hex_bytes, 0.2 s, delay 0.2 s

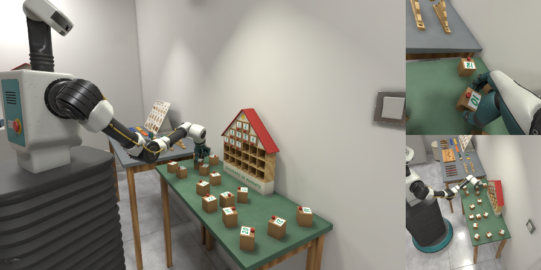R -31 456 1218, -13 99 5, 36 0 93, 51, tips 15 14 124, 24 79 125, 6 80 125, -10 40 66, -22 39 60. Base. Camera 506, 0 24 97, 100 2 0

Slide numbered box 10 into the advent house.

7FA80180E800800800B2F80280A8017F47F98018007EB7F9800800800800800800800800800
